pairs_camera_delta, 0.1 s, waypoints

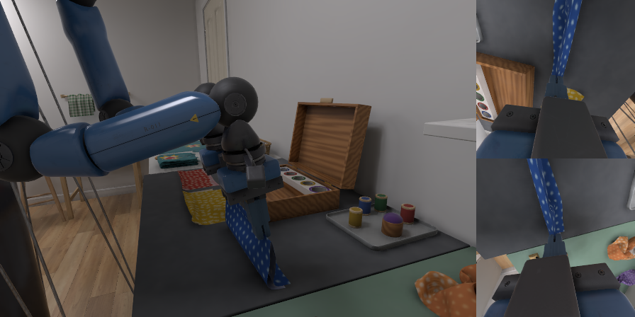R 40 124 467, 21 93 29, 93 -28 24, 2. L -13 87 625, 21 93 29, -93 28 -24, 2. Base. Camera 332, -4 -97 -24

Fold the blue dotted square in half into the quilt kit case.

R: position x=-14 y=+16 z=-1 rotation rx=+0.9 ry=+0.6 rz=-2.4 grip=+3 | L: position x=-13 y=+15 z=-1 rotation rx=+0.7 ry=+0.6 rz=-2.5 grip=+2 | base forward=+0 left=+0 turn_left=+0.0
